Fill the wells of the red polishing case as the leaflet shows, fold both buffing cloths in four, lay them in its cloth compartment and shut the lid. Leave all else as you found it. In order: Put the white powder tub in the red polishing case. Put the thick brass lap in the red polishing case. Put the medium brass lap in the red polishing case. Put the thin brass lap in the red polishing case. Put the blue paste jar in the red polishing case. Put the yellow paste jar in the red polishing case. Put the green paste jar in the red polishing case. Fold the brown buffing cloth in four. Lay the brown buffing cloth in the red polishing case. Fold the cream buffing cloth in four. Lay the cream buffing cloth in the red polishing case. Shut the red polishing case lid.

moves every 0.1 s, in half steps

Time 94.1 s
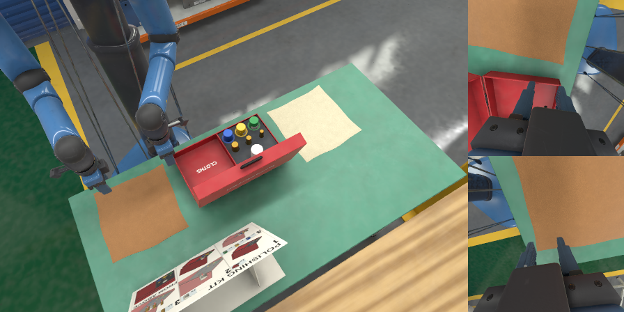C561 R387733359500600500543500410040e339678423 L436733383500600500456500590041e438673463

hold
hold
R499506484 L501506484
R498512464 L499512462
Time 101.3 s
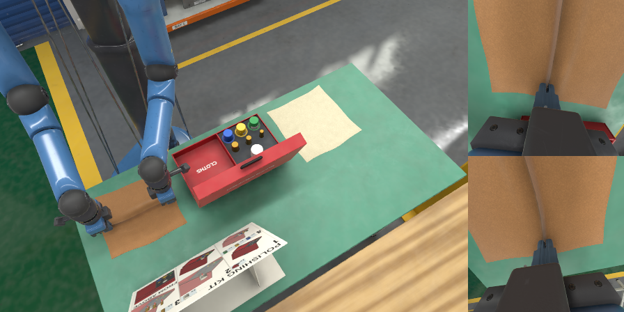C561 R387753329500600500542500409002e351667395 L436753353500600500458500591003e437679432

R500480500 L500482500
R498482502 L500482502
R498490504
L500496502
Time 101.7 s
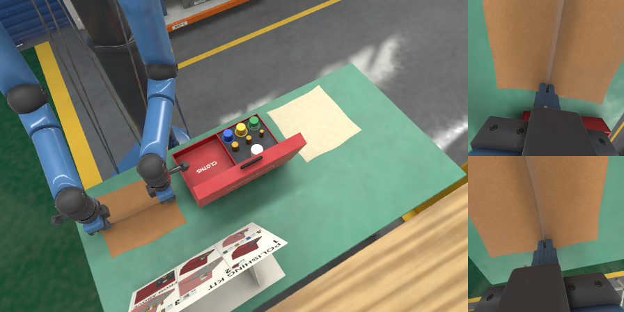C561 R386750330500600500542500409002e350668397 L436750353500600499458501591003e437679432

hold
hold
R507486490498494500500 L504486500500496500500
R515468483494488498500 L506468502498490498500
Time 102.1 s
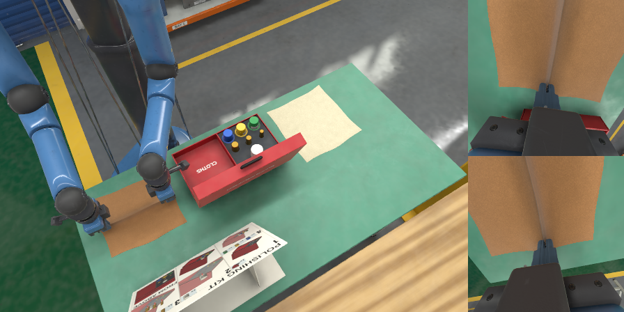C561 R388748328501600499544499410002e351668397 L437748353500600499456501590003e437679433

R524450476492484497500 L510452505494484498500
R528440472492480495500 L512440507492480495500
R532434466492476495500 L512434507492476493500
R537434462490474493500 L512434507492474493500
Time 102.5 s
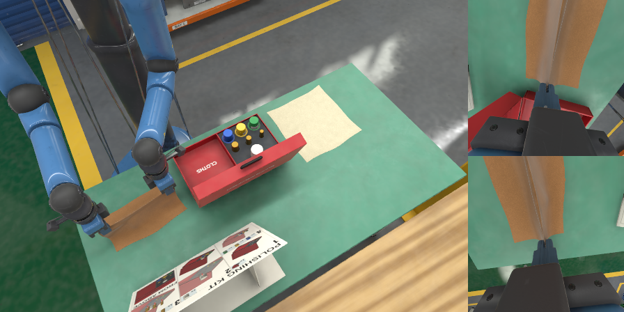C561 R394735321505600493558492419002e352667395 L439734354505600494442508581003e438679437

R543438459490472493500 L512440505492472493500
R547446459492468493500 L510448507493470491500
R549454459492468493500 L508456507493468491500
R551464463493468491500 L504464506493466491500
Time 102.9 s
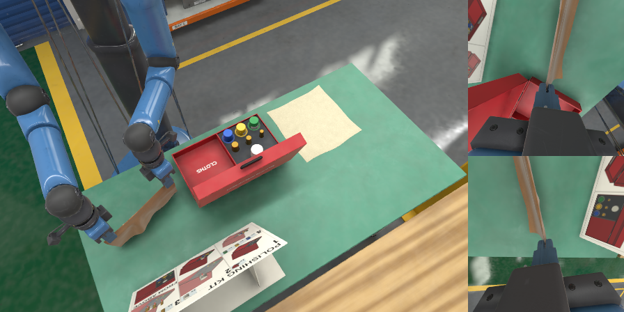C561 R405723313512599489575484436003e357662389 L441723355512599489425516564003e438679440

R548472465493466491500 L499472508495466492500
R544480469493466491500 L495480508495468492500
R534494476493470489500 L485494509497470490500
R519508483495474490500 L473510512497474490500
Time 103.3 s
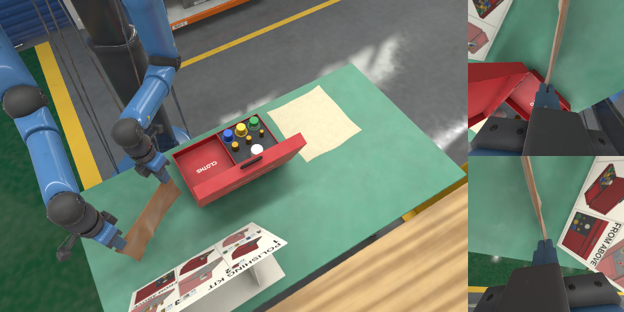C561 R414720307522597489587475457003e361656383 L439720357522597489413524544003e439679441

R496524496497482492500 L465524514497482492500
R480536505496488494500 L461536517498488494500
R469542510494492494500 L459542519498492494500
R465544512495496492500 L459544519496496494500
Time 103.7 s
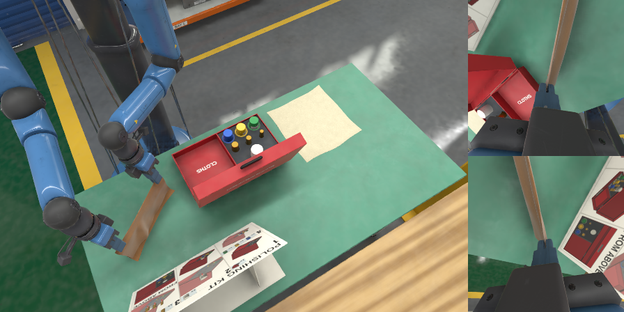C561 R410728308528595489589470466003e357658384 L430728360529595489411531535003e441679441

R463544512497498490500 L459544517497498492500
R463544512497500490500 L461544517499500490500
R461544511495500490500 L461546517499500490500
R459544513495500490500 L461544517497500490500
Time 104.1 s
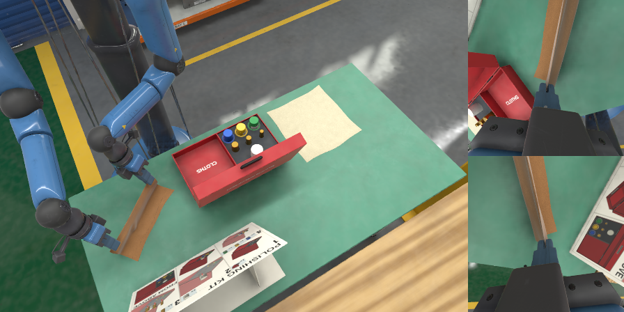C561 R401738311536592487587462468003e350664389 L421738364536592487414539533003e443679439

R459540515495502488500 L461542517497500490500
R459536513495502488500 L461538517497502490500
R461532513495500488500 L463532517497502490500
R463528514495500488500 L463528517497500490500
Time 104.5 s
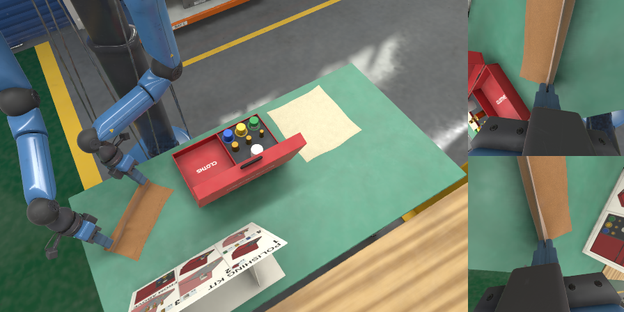C561 R393746314544588484583453469003e344669395 L413745367544588483418547532003e441679435

R461526511493502487500 L463526517497500488500
R461524511495502488500 L463524517497500488500
R465518512495500490500 L467520514499500490500
R473514508495500492522 L475516512499500492522
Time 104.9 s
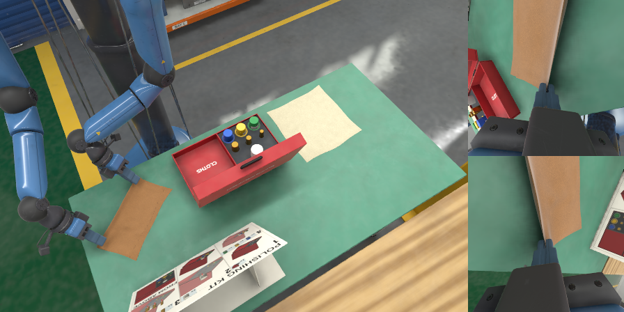C561 R385750317552583481578445471003e338672401 L405750370552583480422555530003e436679430

R486508503 L487510509
R496502500500502498500
hold
hold
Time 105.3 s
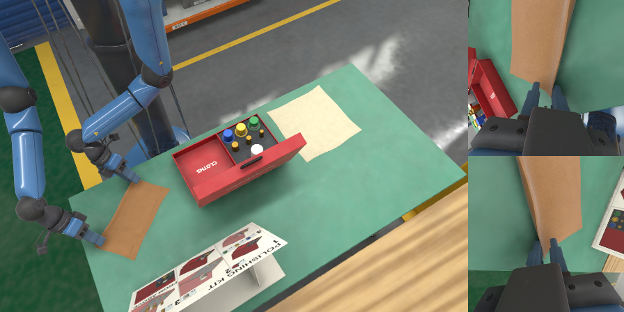C561 R384751317553583480577444471024e337672401 L404751371553583480423556529025e435679429

hold
R498498502 L496496500
R492486503 L490484503
R483472507500502500515 L488472505502502500515
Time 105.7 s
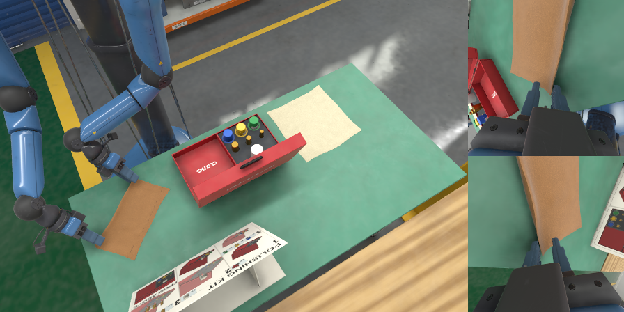C561 R383749318553583480577444470025e337673403 L403748371552583480423556530025e434679429

R481464511502506504500 L494466502502508504500
R481462513503512508500 L500464498503514508500
R481466515505520512500 L511466491505518512500
R483470517507526515500 L521468483507524515500
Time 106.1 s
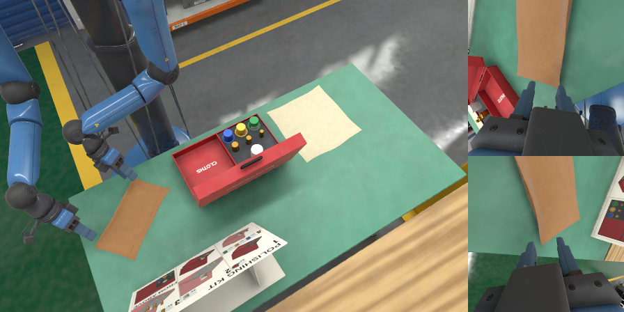C561 R378741321544587477577450460040e335676410 L404741370543587477423549541040e439679432

R485474517509528515500 L525474480509530515500
R487482517509530513500 L528482478509532513500
R491490517509532513500 L528488474507530511500
R493494518509532511500 L526492472507530509500
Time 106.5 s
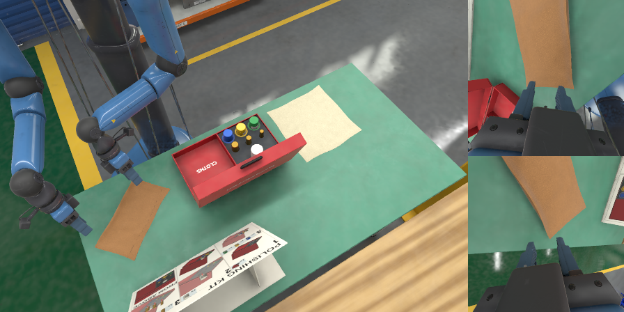C561 R376737325529592474569461439040e335677416 L410737364529593475431538561040e445679439

R495496522507532509500 L526496472507532509500
R496498522509532509500 L526498470507534509500
R499498520510532507500 L524498470508534507500
R500500522510532507500 L522500469508532507500
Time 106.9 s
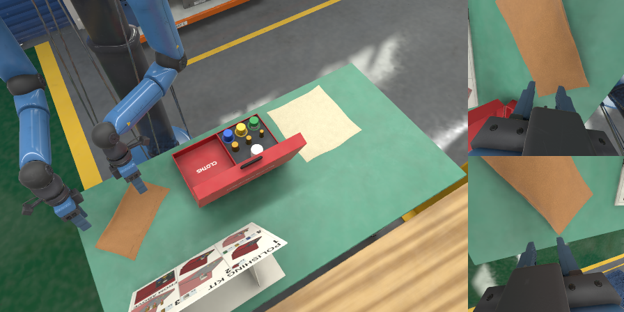C561 R375737329517595475553469421040e336678419 L415737358516596475447529579040e444678442

R502500524510532507500 L520500469510532505500
R506500522510532505500 L518500467510534505500
R508502523510534505500 L516502467510534505500
R508504523510534505500 L516502469510532503500
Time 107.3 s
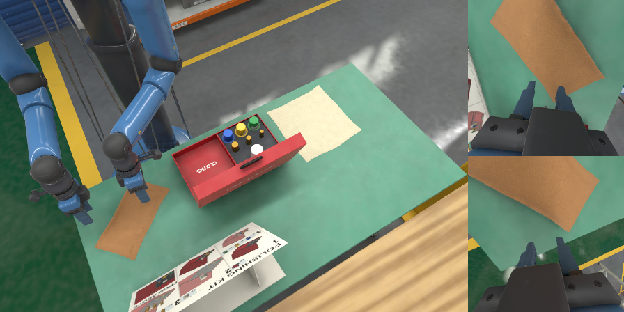C561 R376737335507597478532477408040e337678419 L420737350507598480468521592040e440679439

R511504521512532503500 L514502469510532503500
R515504521512532501500 L512502469508534503500
R515502521510532501500 L510504471510534501500
R517502521510532501500 L508504470510532501500
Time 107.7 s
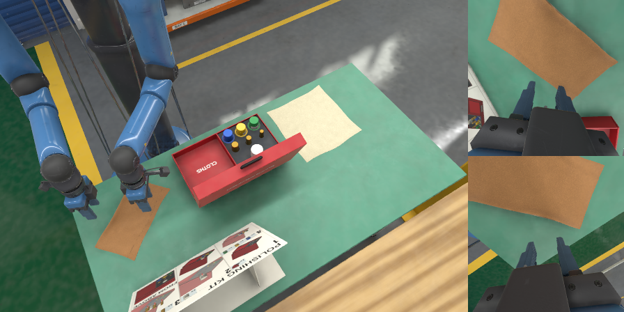C561 R379738339501599485509485401040e339677418 L422738344501599487492513599040e438679431

R519504519512534501500 L506502470510532501500
R521504519512534501500 L504502472510532501500
R523502518510532499500 L504502472510532499500
R521502517510532499500 L504502474510532499500
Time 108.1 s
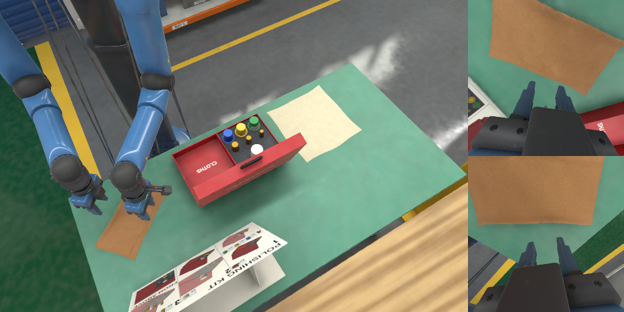C561 R384739343499600494483494402040e342676415 L423739337498600495517505598040e436679421

R521502515508528497500 L502502478508530499500
R519502511508524497500 L499502482506526496500
R513500509506520498500 L499500486504518496500
R510500505504512498500 L499500492504512498500
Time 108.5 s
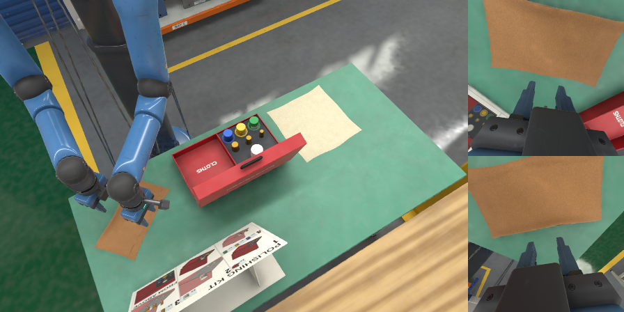C561 R388739346500600499466499406040e344675413 L423739333500600500534500594040e435678413

R506502502502506498500
L500500500500502500500
R500498502
L500498500
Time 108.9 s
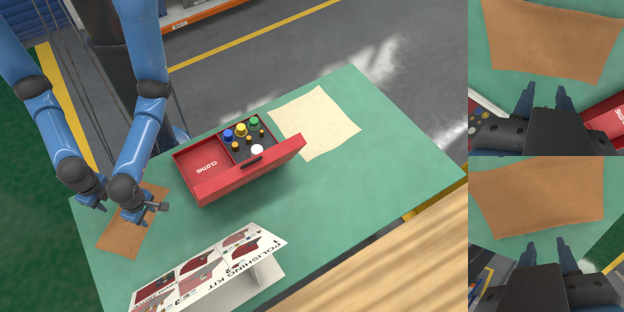C561 R388739346500600500464500407040e344675413 L423739333500600500536500593040e435677412

hold
hold
R513508493 L500508500
R527518488500498500500 L500518500500498500500
R531532486 L500532498
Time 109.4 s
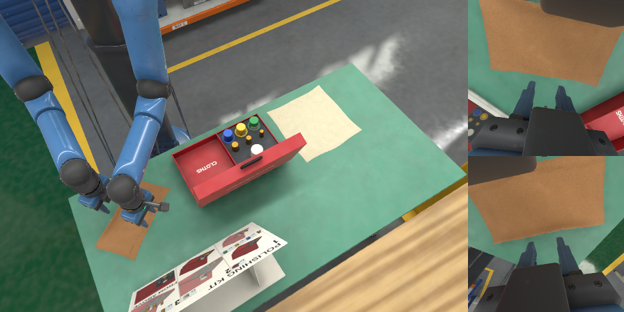C561 R391741345500600500465500406040e346674411 L423741333500600500535500594040e435677412

R525544490 L500544498
R513542493500500500500 L500544500
R504534498 L498536500
R500526502500500500500 L498524500
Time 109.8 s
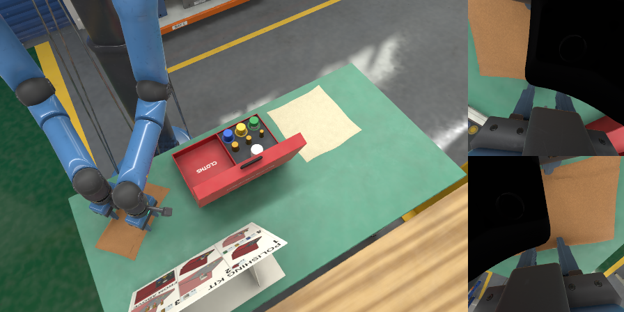C561 R395751343500600500465500406040e350672407 L423751333500600501535499594040e434677410

R500518500 L500518502
R500514500 L500516502
R500514500 L500514500
hold
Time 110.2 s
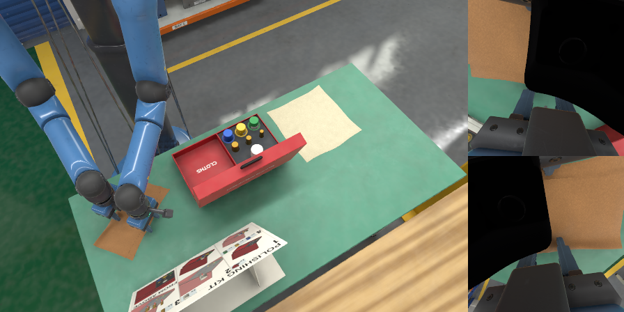C561 R395754343500600500465500406039e351672405 L423754333500600500535500594040e434677410

hold
R498508502500500500490 L500504500500500500490
R500508502500500500490 L502504500500500500490
R500508502500500500490 L502504500500500500490
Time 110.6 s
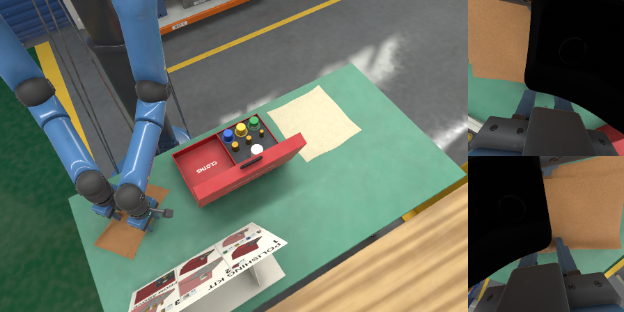C561 R395754343500600500465500406030e351672405 L423754333500600500535500594030e434677410

R498506500500500500490 L500504500500500500490
R498506500502500500490 L500504502500500500490
R498508500502500502490 L500504502500500500490
R498506502500500502490 L500504500500500500490
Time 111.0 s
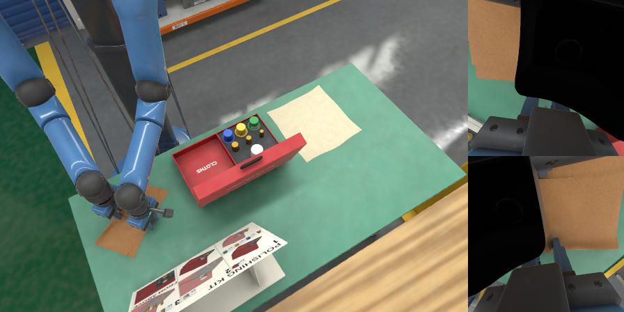C561 R395754343500600500465500406021e351671405 L423754333500600500535500594020e434677410

R498506502500500500490 L500504500502500500490
R498508502500500500490 L500504500500498500490
R498508500500500500491 L500504500500498500490
R498508500500500500494 L502504500500500500494
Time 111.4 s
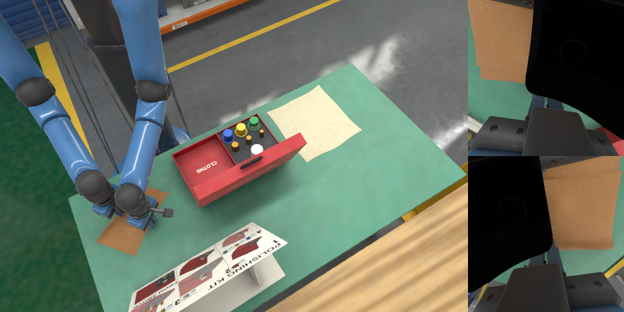C561 R395754343500600500465500406005e351672405 L423754333499600500535500594005e434677410

R498508500500500500495 L502504500500500500495
hold
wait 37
R498506502
R498498502 L500496500
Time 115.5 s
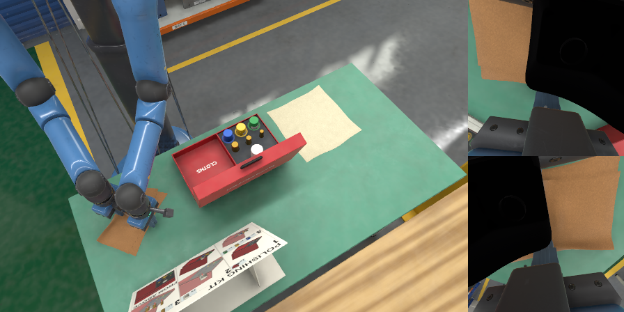C561 R395754343500600500465500406003e351672405 L423754333499600500534501594003e434677410

R498488502 L500486500
R498482500 L500480500
R500482500 L500482502
L500490502
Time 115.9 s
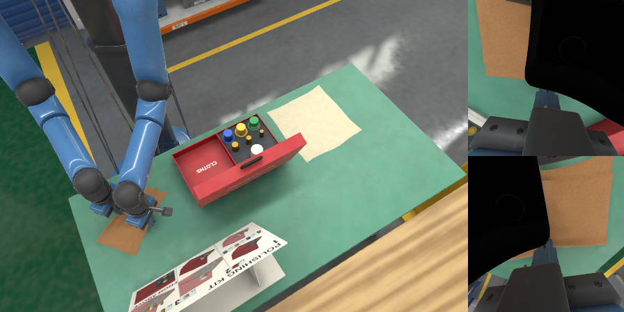C561 R395750343500600500465500406003e350672407 L423750333499600500534500594003e435677411

R500496502
hold
hold
hold
